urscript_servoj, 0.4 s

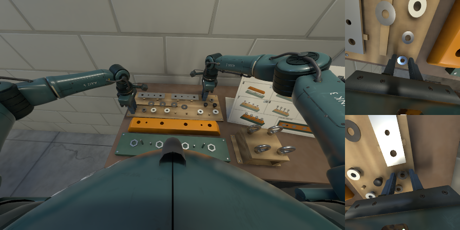R joints 89 17 -117 48 -72 70 -58, 610 -185 866, -1 0 -100, 100 -6 -1, 36. L joints 78 40 -93 86 -98 79 -46, 511 210 866, 0 0 -100, -100 6 0, 32. Torso joints 412. Base. Head 0 52. Camera 104 0 1333, 62 0 -79, 0 -100 0
servoj([1.5535, 0.2927, -2.0382, 0.8359, -1.2498, 1.2191, -1.0192]) # right
rq_move(172) # right
servoj([1.3688, 0.6913, -1.6279, 1.4932, -1.7135, 1.3723, -0.8098]) # left
rq_move(181) # left
set_torso([0.412])
set_base([0.000, 0.000, 0.0000])
set_head([0.0011, 0.9070])

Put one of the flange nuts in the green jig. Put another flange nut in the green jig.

servoj([1.5554, 0.2949, -2.0388, 0.8399, -1.2502, 1.2190, -1.0168]) # right
rq_move(217) # right
servoj([1.3690, 0.6912, -1.6280, 1.4927, -1.7129, 1.3727, -0.8136]) # left
rq_move(217) # left
set_base([0.000, 0.000, -0.0001])
set_head([0.0031, 0.9066])
